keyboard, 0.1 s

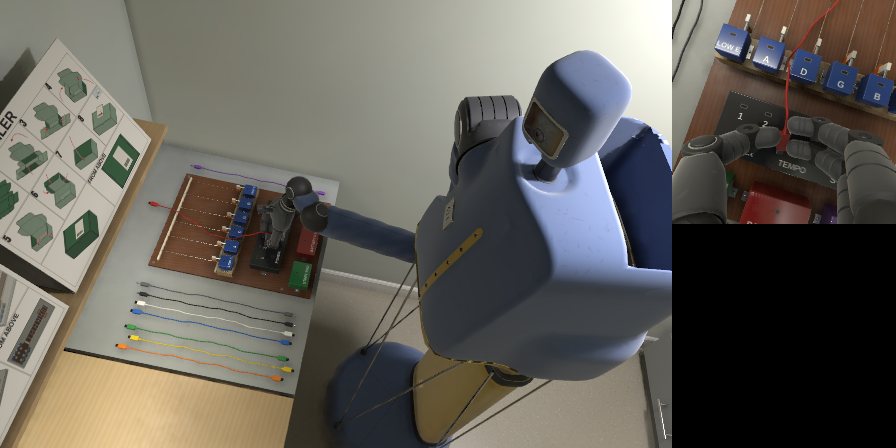R -44 1484 916, -33 94 -2, -9 -1 100, 6, tips 0 -15 158, 15 13 160, -15 14 160. Base. Camera 1557, 10 83 55, 99 -12 0

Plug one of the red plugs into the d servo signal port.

> a7 r11 w1 e4 j1 x6
